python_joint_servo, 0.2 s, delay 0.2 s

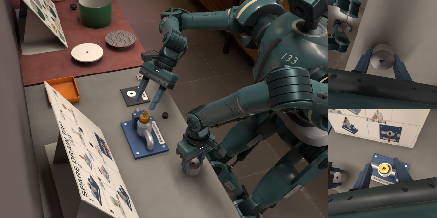R joints 69 40 -63 119 -124 78 41, 501 -79 942, 55 33 -77, 52 -86 0, 50. L joints 124 12 -146 111 -62 40 172, 401 108 811, -1 1 -100, 97 26 -1, 48. Torso joints 313. Base. Camera 776 726 1715, -28 -67 -68, -94 34 6
right.servo_j([1.210, 0.704, -1.104, 2.069, -2.165, 1.364, 0.707])
right.gripper.move(0.050)
left.servo_j([2.164, 0.211, -2.543, 1.930, -1.075, 0.701, 3.006])
left.gripper.move(0.048)
torso.move(0.313)
base.move(0.000, 0.000, 0.000)

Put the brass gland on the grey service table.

right.servo_j([1.198, 0.694, -1.116, 2.066, -2.189, 1.347, 0.706])
left.servo_j([2.165, 0.212, -2.542, 1.930, -1.074, 0.702, 3.005])
left.gripper.move(0.038)
